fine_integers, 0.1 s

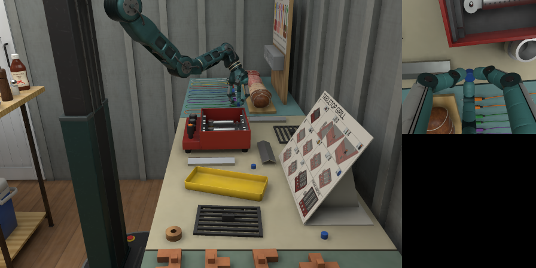R 489 326 109, 3 1 -100, -84 54 -2, 12, tips 0 -14 152, 14 8 152, -12 7 152. Base. Camera 476 -1280 627, -10 92 -39, 100 9 -3
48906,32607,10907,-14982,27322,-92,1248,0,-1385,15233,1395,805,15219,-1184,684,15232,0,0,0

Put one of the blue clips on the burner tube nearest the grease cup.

48984,28573,14596,-12620,28362,-136,55,0,-556,14835,264,145,14587,-130,89,14624,-6,0,2
